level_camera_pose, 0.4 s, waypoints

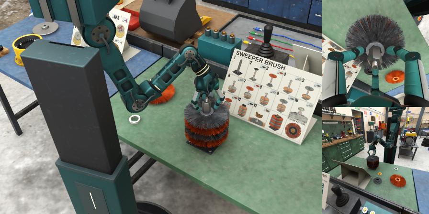R 111 1002 1134, 0 100 0, -91 0 41, 62, tips 0 -40 152, 34 20 152, -34 20 152. Base. Camera 1217, -5 66 75, 100 7 0
R528751533500600500409500541062t500500500i500500500m500500500 B500500500

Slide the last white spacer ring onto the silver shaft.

R525736536506600495405507531065t500499500i501501500m499500500
